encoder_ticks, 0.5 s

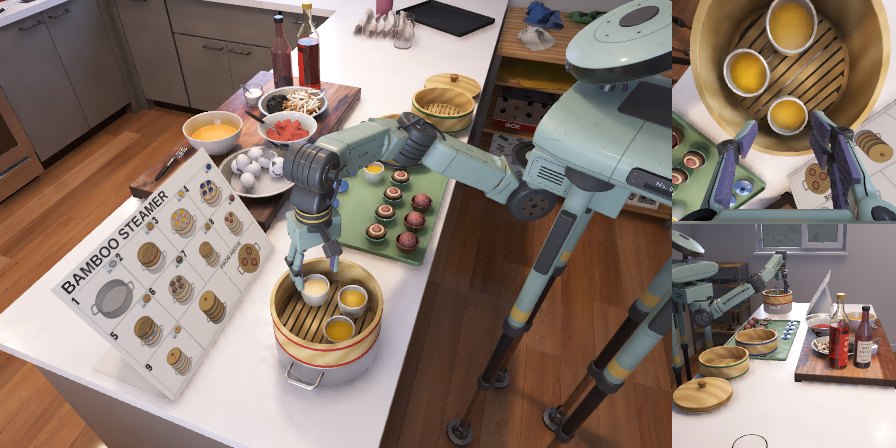R joints -40 117 -85 56 -69 108 -57, 416 570 150, 0 0 -100, 37 93 0, 66. Torso joints 599. Base. Camera 11 974 809, 48 -55 -68, -75 -66 0
1594,3384,1076,2689,1266,3279,1397,66,599,0,0,2048

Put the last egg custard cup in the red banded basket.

1805,3412,1148,2887,1343,3258,1604,70,599,0,0,2048
